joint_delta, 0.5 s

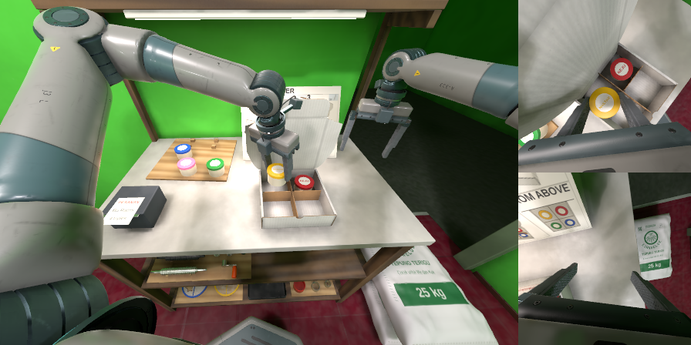R joints 105 22 -99 66 -76 93 -137, 737 -165 947, 0 0 -100, 0 -100 0, 128. L joints 120 33 -110 121 97 -68 61, 549 99 931, 24 -11 -97, -42 -91 0, 67. Torso joints 563. Base. Camera 136 26 1295, 71 23 -66, 31 -95 0

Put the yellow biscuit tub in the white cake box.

R500500500501500500500500 L445501472496428528512494 B500500500
